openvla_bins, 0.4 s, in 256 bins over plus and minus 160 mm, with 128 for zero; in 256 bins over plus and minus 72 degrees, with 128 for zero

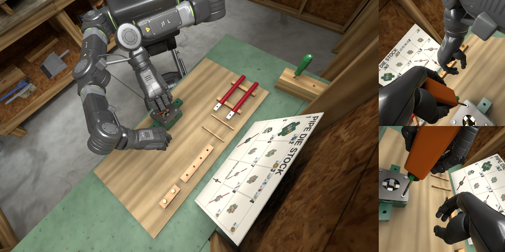R -111 60 660, 10 40 91, 94 -35 5, 15, tips 15 32 124, 24 62 125, 6 62 125, -10 40 66, -22 39 59. L -116 -78 632, 10 42 90, -48 -77 41, 35, tips 9 -22 124, 23 -71 125, 5 -73 126, -12 -71 122, -28 -68 109. Base. Camera 742, -10 -40 -91

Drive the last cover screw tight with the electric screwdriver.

128 127 128 128 128 128 40 128 128 128 128 128 128 128 128 128 128 128 128 128 128 128 128 127 128 126 123 116 53 132 128 129 128 126 129 129 129 128 127 127 127 128 128 128 128 128 128
